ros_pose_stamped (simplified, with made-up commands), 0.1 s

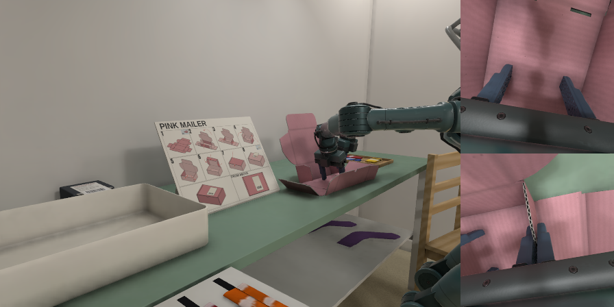R 519 -43 48, 19 -2 -98, -12 -99 0, 3. L 501 69 17, -4 -35 -94, -99 13 0, 71. Base. Camera 0 1288 331, 64 -75 -17, -76 -65 0
right_pose: {position: {x: 0.5189, y: -0.0430, z: 0.0483}, orientation: {x: 0.994, y: -0.059, z: 0.096, w: 0.006}}
right_gripper: {position: 0.0032}
left_pose: {position: {x: 0.5010, y: 0.0690, z: 0.0173}, orientation: {x: 0.648, y: -0.740, z: 0.120, w: 0.134}}
left_gripper: {position: 0.0714}
base: {forward: 0.0000, left: 0.0000, turn_left: 0.000}

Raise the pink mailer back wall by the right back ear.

right_pose: {position: {x: 0.5147, y: -0.0405, z: 0.0231}, orientation: {x: 0.990, y: -0.055, z: 0.133, w: 0.007}}
right_gripper: {position: 0.0046}
left_pose: {position: {x: 0.4979, y: 0.0709, z: -0.0014}, orientation: {x: 0.655, y: -0.735, z: 0.113, w: 0.132}}
left_gripper: {position: 0.0723}
base: {forward: 0.0001, left: 0.0000, turn_left: 0.000}
